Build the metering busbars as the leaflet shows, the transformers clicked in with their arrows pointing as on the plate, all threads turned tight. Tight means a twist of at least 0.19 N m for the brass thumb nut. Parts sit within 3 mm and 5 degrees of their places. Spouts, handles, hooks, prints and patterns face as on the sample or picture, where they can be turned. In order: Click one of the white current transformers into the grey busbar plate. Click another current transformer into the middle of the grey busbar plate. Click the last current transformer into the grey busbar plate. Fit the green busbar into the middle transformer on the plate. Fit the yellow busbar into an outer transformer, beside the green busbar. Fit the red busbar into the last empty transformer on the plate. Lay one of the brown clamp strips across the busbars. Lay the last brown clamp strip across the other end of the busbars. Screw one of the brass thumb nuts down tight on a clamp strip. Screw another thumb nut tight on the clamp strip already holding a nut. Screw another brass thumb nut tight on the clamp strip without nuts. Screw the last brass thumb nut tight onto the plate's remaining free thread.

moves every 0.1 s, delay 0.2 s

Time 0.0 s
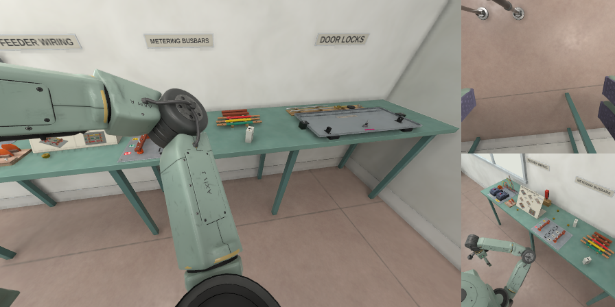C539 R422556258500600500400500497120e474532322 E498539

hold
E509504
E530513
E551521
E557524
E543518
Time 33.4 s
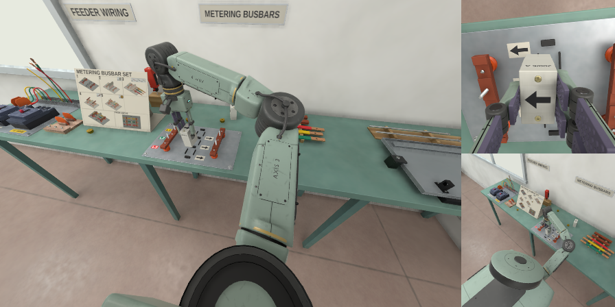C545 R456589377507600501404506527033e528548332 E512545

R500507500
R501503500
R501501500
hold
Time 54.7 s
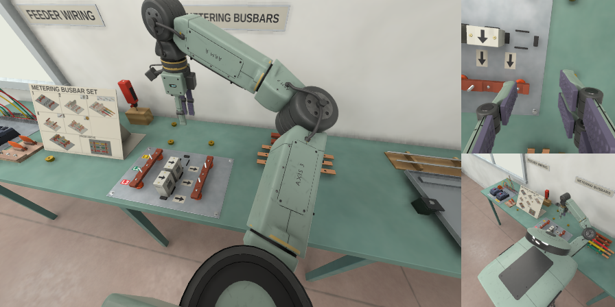C545 R464563368494599510500490600045e540541324 E512545

R517480522508449494500
R516480522508448494500
R517481522508448494500
R517481522508449493500
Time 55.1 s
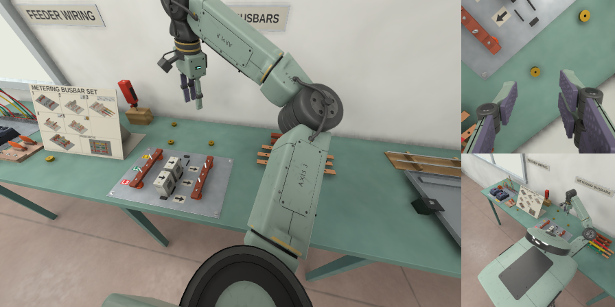C545 R471555377491599515431483570045e541539323 E512545

R517480522509449492500
R516480521510450492500
R515482519509455492500
R513486517508461493500
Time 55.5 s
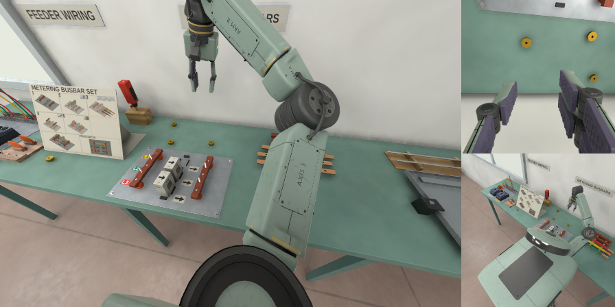C545 R480545388488597520401489492045e539538323 E512545

R508491511505474495500
R505494507503485497500
R502497503502493498500
R501499502502496499500
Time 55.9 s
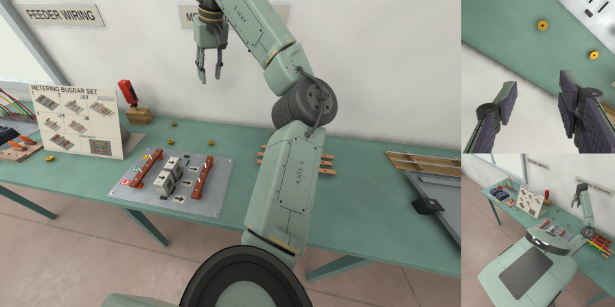C545 R484540393487597522412499452045e537536323 E512545

hold
R500500500
hold
hold
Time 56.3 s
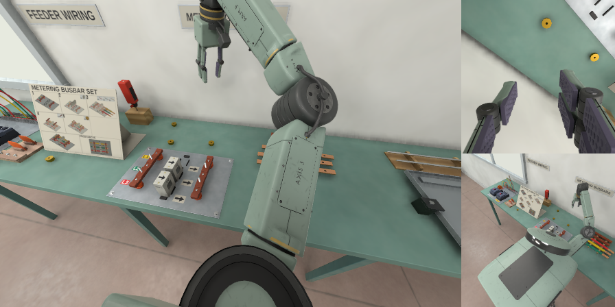C545 R484540394487596523414500449045e537536323 E512545

hold
B500501500
B500504500
B501507500
B501510500
B501513500
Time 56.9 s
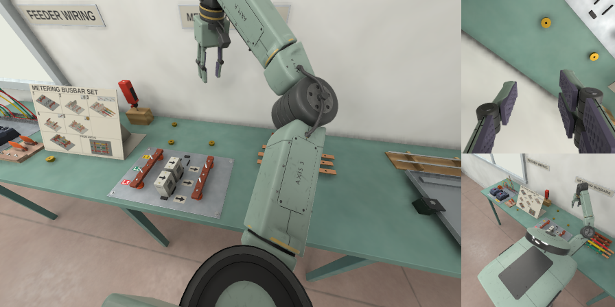C545 R484540393487596523414500449045e537536323 E512545

B501515500
B501518500
B501520500
B502523500
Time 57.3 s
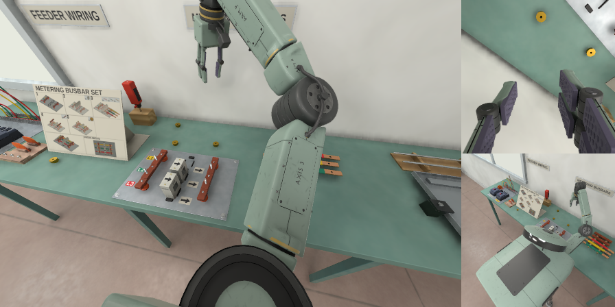C545 R484540393487596523414500449045e537536323 E512545

B502526500
B502528500
B502530500
B502532500
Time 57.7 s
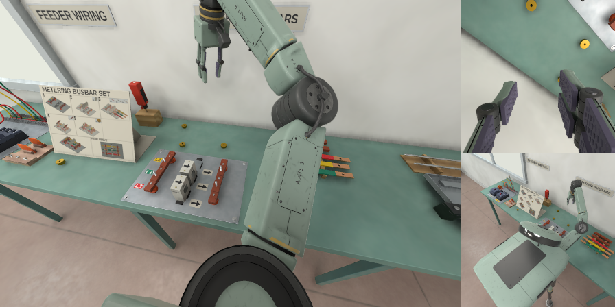C545 R484540393487596523414500449045e537536323 E512545

B503534500
B503536501
B503538501
B503539500
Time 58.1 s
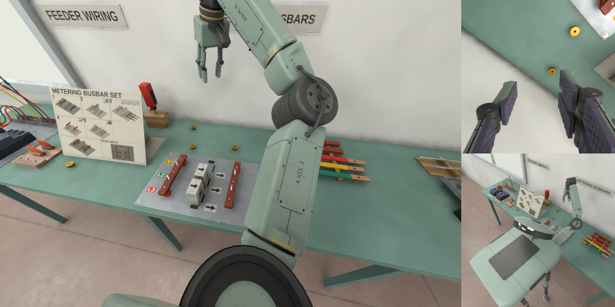C545 R484540393487596523414500449045e537536323 E512545

B503540500
B503541500
B503544500
B503545500
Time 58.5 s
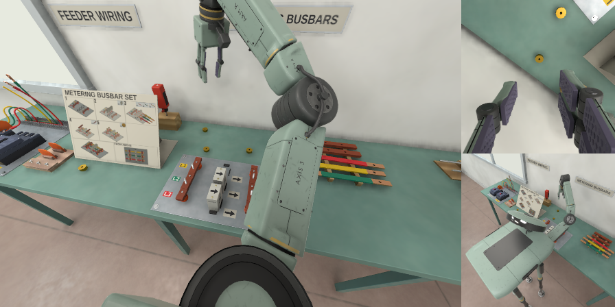C545 R484540393486596523414500449045e539536323 E512545

B503546500
B503544500
B503545500
B504546501
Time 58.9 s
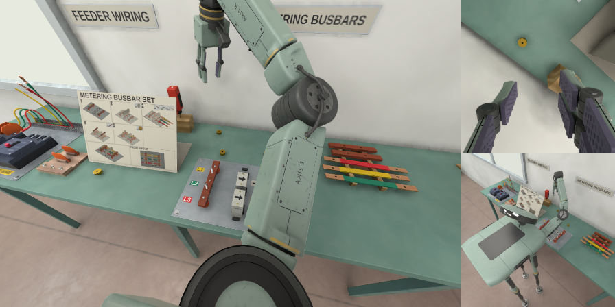C545 R484540393487596523414500449045e537536323 E512545

B504545501
B503546500
B503547500
B503546500
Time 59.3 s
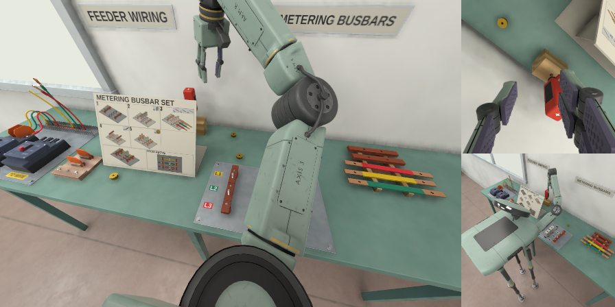C545 R484540393487596523414500449045e537536323 E512545

B504544500
B503543500
B503542500
B503542500
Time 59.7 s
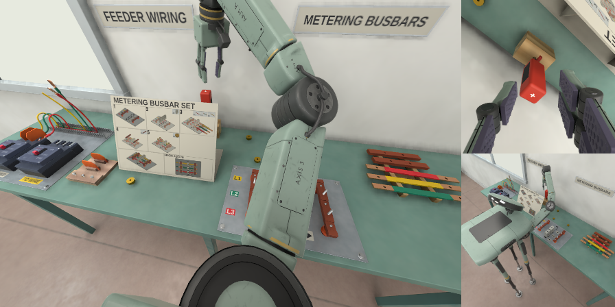C545 R484540393487596523414500449045e537536323 E512545

B503541501
B503539501
B503536500
B503535500
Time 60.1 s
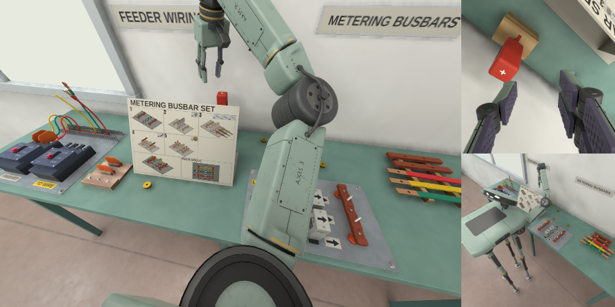C545 R484540393487596523414500449045e539536322 E512545

B502533500
B502531500
B502529500
B502527500
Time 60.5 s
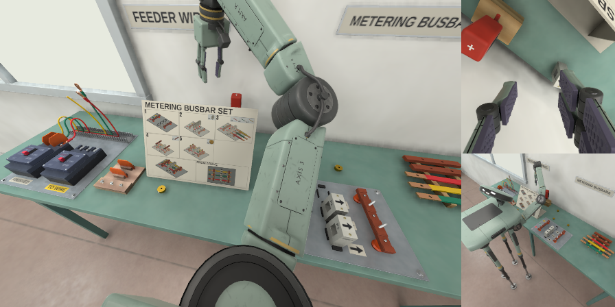C545 R484540393487596523414500449045e537536323 E512545

B502525500
B502522500
B501519500
B501516500
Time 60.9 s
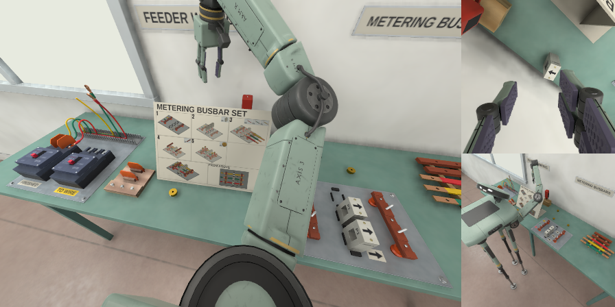C545 R484540393487596523414500449045e537536323 E512545

B501514500
B501511500
B501509500
B500505500
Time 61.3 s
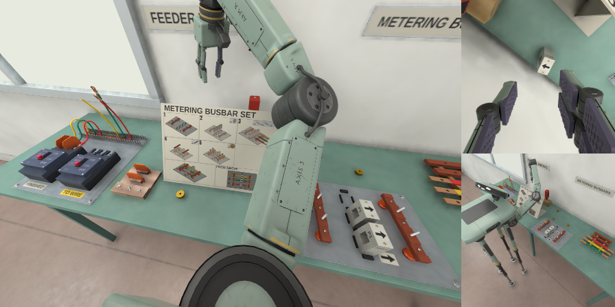C545 R484540393487596523414500449045e537536323 E512545

B500502500
hold
hold
hold
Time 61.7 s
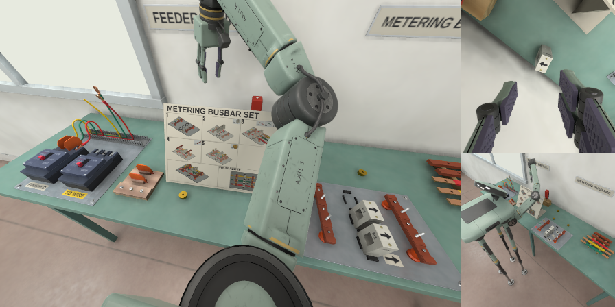C545 R484540393487596523414500449045e537536323 E512545

hold
R496503505499503500510
R491507511498507500500
R482514521497512499500
R476521529497517498500
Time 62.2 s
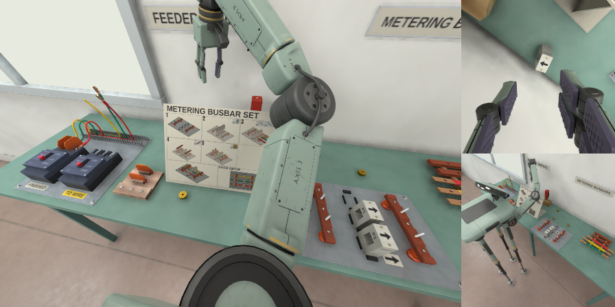C545 R482542396488597522412499453051e534536324 E512545

R473530531497519498500
R474537531496518499500
R480540525497513499500
R485542518497508499500
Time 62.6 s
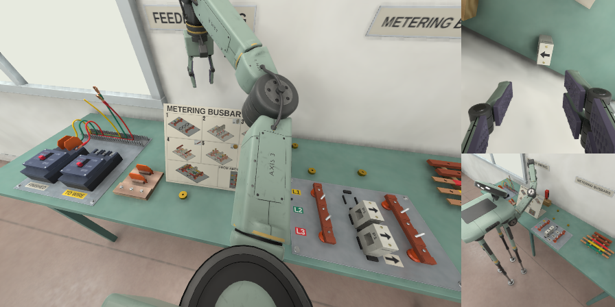C545 R473551407494598519403499474055e521537329 E512545

R491537510498503499500
R495531506499501499500
R497522504499500500500
R498514502
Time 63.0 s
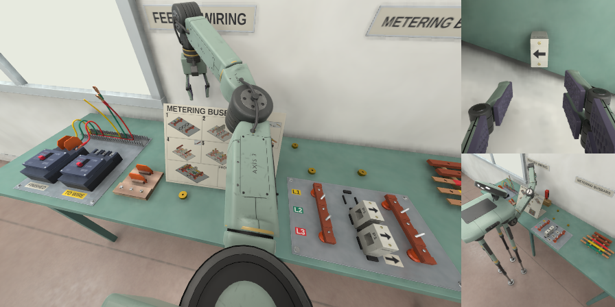C545 R467569414498599515401500484055e511545334 E512545

hold
R500501500
hold
hold
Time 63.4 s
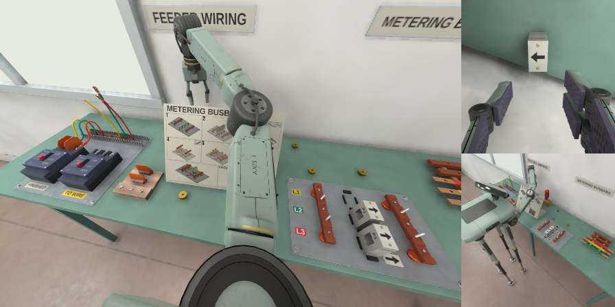C545 R467573414498599514401500484055e511547334 E512545

hold
Re501494498
Re501487496
Re501483494
R500500500e500483494
Re499483493
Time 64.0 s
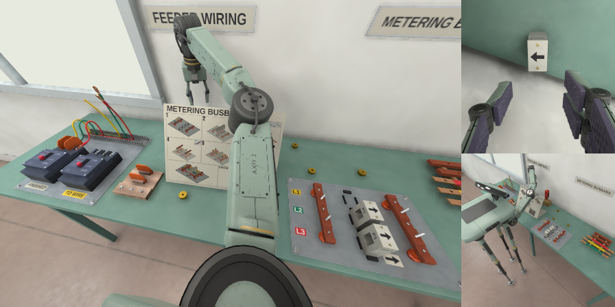C545 R467573414498599514401500484055e512542333 E512545

Re498483493
Re497484493
Re495484493
Re494485493
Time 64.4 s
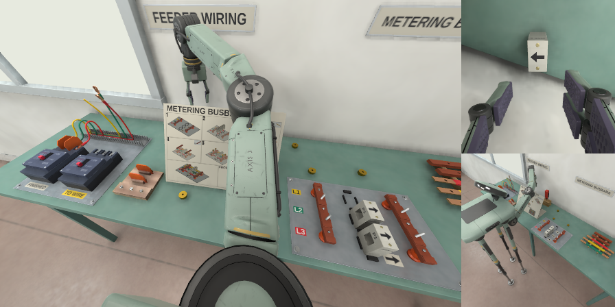C545 R467573414498599514401500484055e511535330 E512545

R500500500
Re497495498
hold
hold
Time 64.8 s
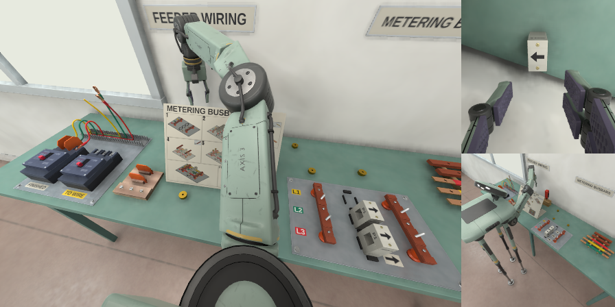C545 R467573414498599514401500484055e510531328 E512545

hold
R500501500
R500507500
R500514500e510509505
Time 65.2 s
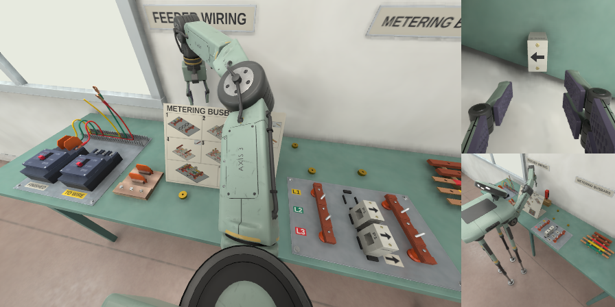C545 R467573414498599514401500484055e509531327 E512545

R501525500e516516508
R501535500e519522510
R500535500e516524510
R500530500e513523509
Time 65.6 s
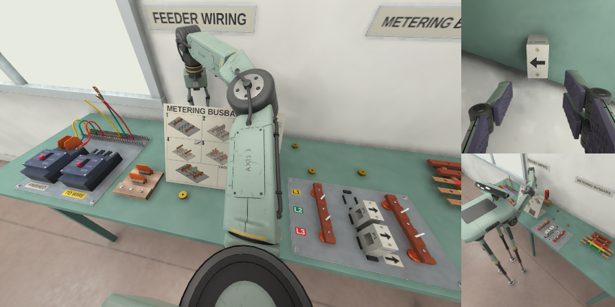C545 R467581414498599514401500484055e513534329 E512545

R500520500500500500500e507515506
R500512500
R499505500
R500502500
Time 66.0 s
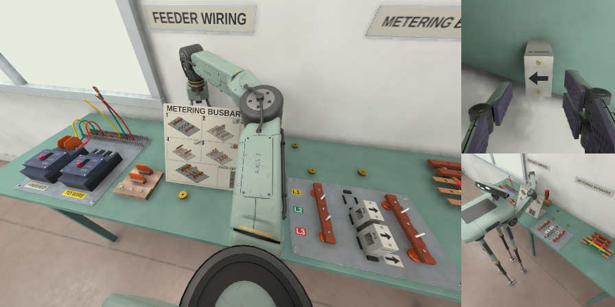C545 R467593414498599514401500484055e519544332 E512545

hold
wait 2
R500501500501500500500
R500503500
R500504499502500500500
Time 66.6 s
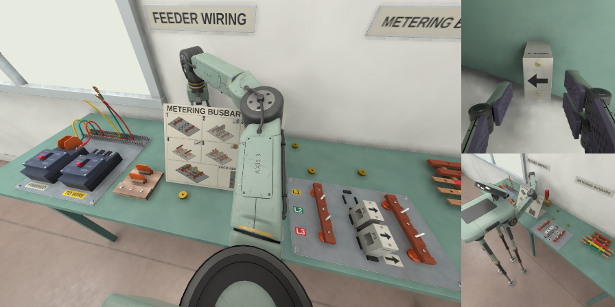C545 R467594414498599514401500484055e520544332 E512545

R500505499503500500500
R501504500503501501500
R500504500502500501500
R500504499502500501500
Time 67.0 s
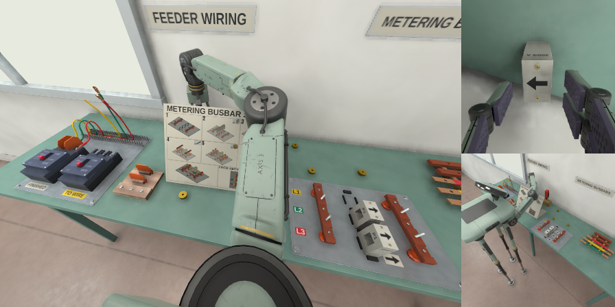C545 R467595414498599517401501484055e522544332 E512545

R500504499502500500500
R500504500
R500505500
R500506500
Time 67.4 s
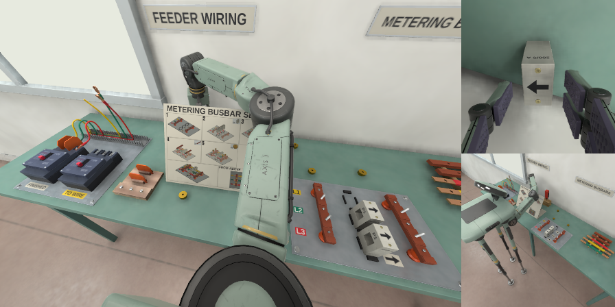C545 R467597414497598520401500484055e525544331 E512545

R500505500
R500504500
R500505500
R500505500
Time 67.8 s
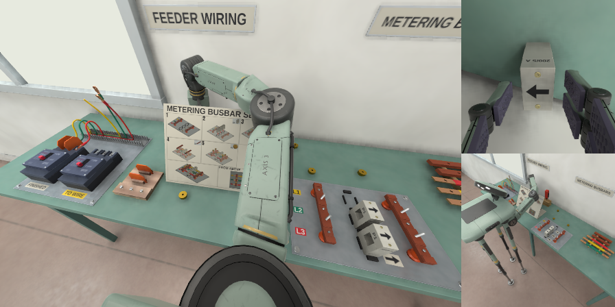C545 R467599414497598520401500484055e525545331 E512545

R500505500
R500505500
R500505500
hold
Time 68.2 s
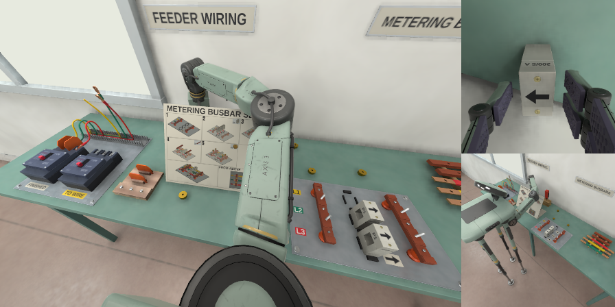C545 R467601414497598520401500484055e525545331 E512545

hold
R500500500500500500465
hold
hold
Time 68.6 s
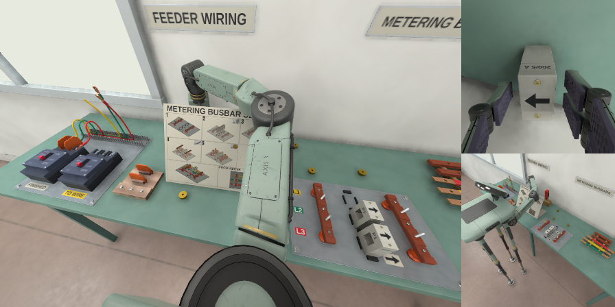C545 R467602414497598520401500485055e526546332 E512545

hold
hold
hold
hold
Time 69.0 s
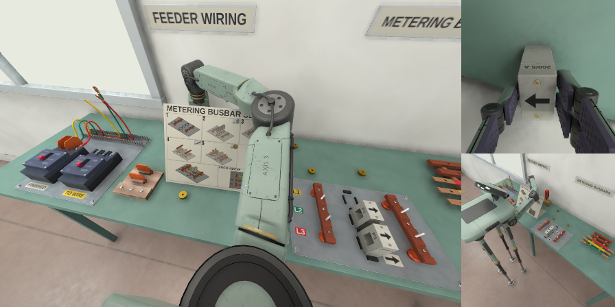C545 R467602414497598520401500485033e526546332 E512545

hold
hold
hold
hold
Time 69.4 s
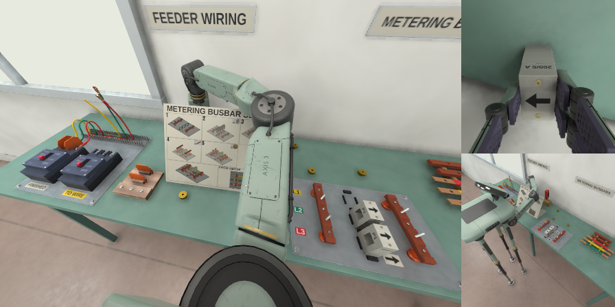C545 R467602414497598520401500485033e526546332 E512545

hold
R500493500
R500485500
R500471500
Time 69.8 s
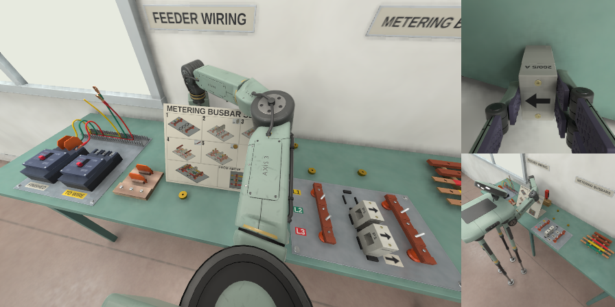C545 R467602414497598520401500485033e526546332 E512545

R500459500e494492498
R501448498501501501500e494492499
R502442496501503501500e492489497
R503440493501504501500
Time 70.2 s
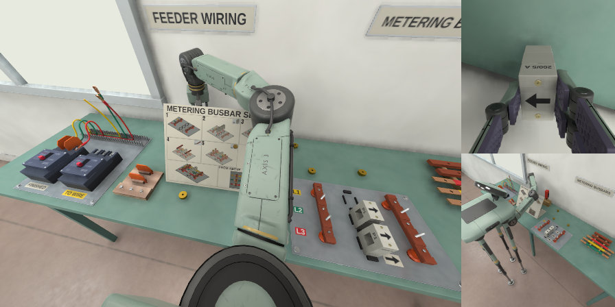C545 R467591414497598520401500485033e524543331 E512545

R504441490501506501500
R506441487502508502500
R507443485502509503500e499480490
R507449484502509503500e500484491
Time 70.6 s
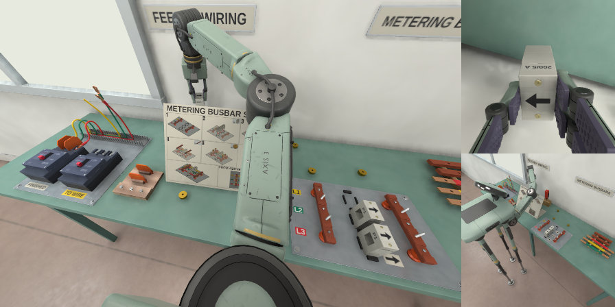C545 R468562410496597522400498492033e520532327 E512545

R507456484502510503500
R506465485502509502500
R506473488502507502500
R504482492502505502500
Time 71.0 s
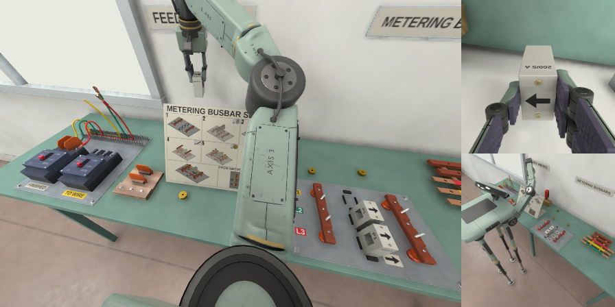C545 R471544404495596526400494504033e521527323 E512545

R502489495
R501495498500501500500e499501501
hold
hold
